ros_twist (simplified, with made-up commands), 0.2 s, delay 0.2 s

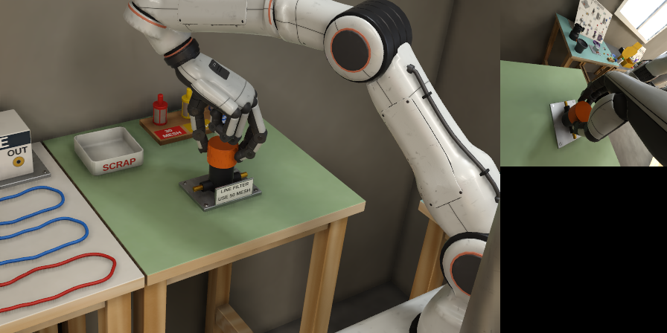R 597 121 99, -1 1 -100, -68 -73 0, 48, tips 22 31 176, 34 100 178, 9 100 177, -14 58 83, -30 58 75. Camera -466 824 873, 68 -49 -54, -54 -84 8

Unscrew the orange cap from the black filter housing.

twist: {linear: {x: 0.002, y: 0.000, z: 0.001}, angular: {x: 0.02, y: -0.01, z: 1.99}}
gripper: {position: 0.033}
thumb: {thumb_x: 0.000, thumb_y: 0.000, thumb_z: 0.000}
index: {index_x: 0.000, index_y: 0.000, index_z: 0.000}
middle: {middle_x: 0.000, middle_y: 0.000, middle_z: 0.000}
ring: {ring_x: 0.000, ring_y: 0.000, ring_z: 0.000}
little: {little_x: 0.000, little_y: 0.000, little_z: 0.000}
